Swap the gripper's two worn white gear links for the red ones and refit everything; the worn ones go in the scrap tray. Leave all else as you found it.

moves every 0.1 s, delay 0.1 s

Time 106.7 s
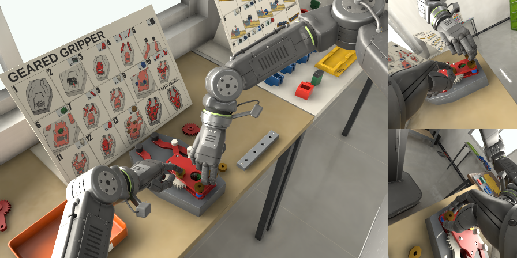C546 R513657365501600502451502413024t513521605i520558605m506557605r492535549l482535545e586583409 L487660355532594509461522411000t527435579i524408602m504467553r492468549l481468546e469623258

R499498498499550502500i500501500r500500502l500500501e491438475
R502498497499539501500r500500502l501498503e487447475
R503497497498530500500e496477489
R503499497498527500500r500500502l501499502
R501499499499527500500l500500502e515534518
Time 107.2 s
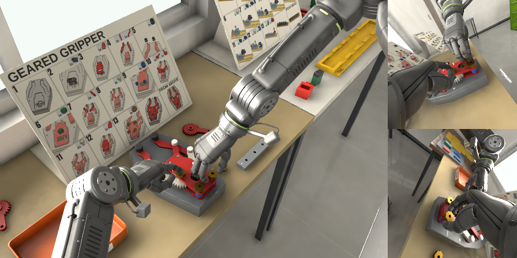C546 R513657364501600500408501460026t513520605i520558605m505559605r492534552l482532548e585568404 L486660355533594509460522411000t527435579i524407602m504467553r492468549l481468546e469623258

R499500500500529501500r500500502e514544520
R499499501501541500500
R499499502501557500500r500500502l500500501
R499499501501570501500e464521496
R499499500501576502500e443498481
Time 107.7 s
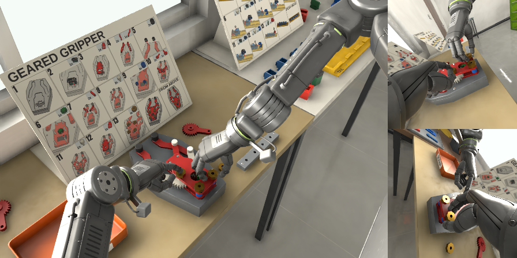C546 R513657364503600500401503511026t513520605i520559605m505559605r492534555l482532550e584583409 L487660355532594509461522411000t527435579i524408602m504467553r492468549l481468546e469623258

R499500498501577501500e427470461
R500501498502577500500e421450441
R500501500503578499500e425442425
R501500501504576499500e438450423
R501499501503558500500e459467441
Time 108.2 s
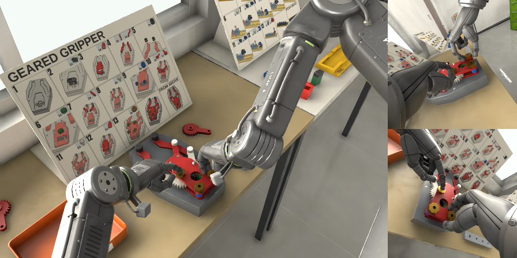C546 R512658364501600498471502596025t513520605i520558605m505559605r492534555l482533550e557567388 L486660355533594509460522411000t527435579i524407602m504467553r492468549l481468546e469623258

hold
R501499500501514500500 Li497508503
hold
hold
hold
